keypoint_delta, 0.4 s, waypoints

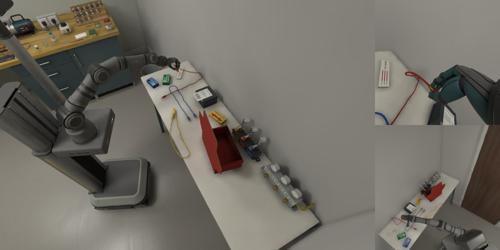R -125 840 1068, 25 95 16, 81 -30 50, 7, tips 13 29 104, 20 47 106, 6 50 105. Base. Camera 1042, -5 82 58, 100 6 0

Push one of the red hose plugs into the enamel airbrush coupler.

R499499500507499504494503497t503517494i498492497m499491496 B505493504
